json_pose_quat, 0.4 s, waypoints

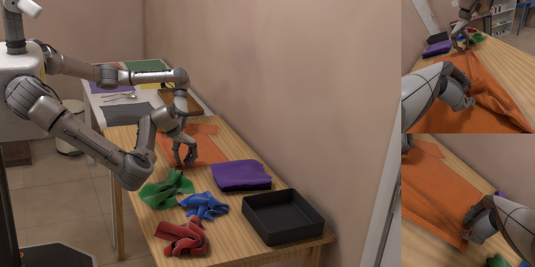R 631 -54 808, -11 -1 -99, 99 6 -11, 16, tips 16 34 134, 25 66 135, 7 67 135, -11 67 131. L 658 236 816, -36 -4 -93, -10 99 0, 21, tips 15 -32 134, 25 -69 135, 7 -69 135, -12 -70 131. Base. Camera 180 -1642 1747, 28 85 -44, 95 -30 4
{"right": {"position": [0.631, -0.054, 0.808], "rotation": [0.039, -0.685, -0.726, 0.041], "gripper": 0.016, "thumb": [0.016, 0.034, 0.134], "index": [0.025, 0.066, 0.135], "middle": [0.007, 0.067, 0.135], "ring": [-0.011, 0.067, 0.131]}, "left": {"position": [0.658, 0.236, 0.816], "rotation": [0.182, 0.051, -0.982, 0.010], "gripper": 0.021, "thumb": [0.015, -0.032, 0.134], "index": [0.025, -0.069, 0.135], "middle": [0.007, -0.069, 0.135], "ring": [-0.012, -0.070, 0.131]}, "base": [0.000, 0.000, 0.000]}

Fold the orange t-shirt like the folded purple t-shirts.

{"right": {"position": [0.650, -0.054, 0.806], "rotation": [0.010, -0.686, -0.727, 0.012], "gripper": 0.029, "thumb": [0.015, 0.028, 0.134], "index": [0.025, 0.074, 0.135], "middle": [0.007, 0.073, 0.135], "ring": [-0.011, 0.074, 0.131]}, "left": {"position": [0.678, 0.238, 0.813], "rotation": [0.128, 0.065, -0.990, 0.009], "gripper": 0.027, "thumb": [0.015, -0.029, 0.134], "index": [0.025, -0.072, 0.135], "middle": [0.007, -0.072, 0.135], "ring": [-0.012, -0.073, 0.131]}}
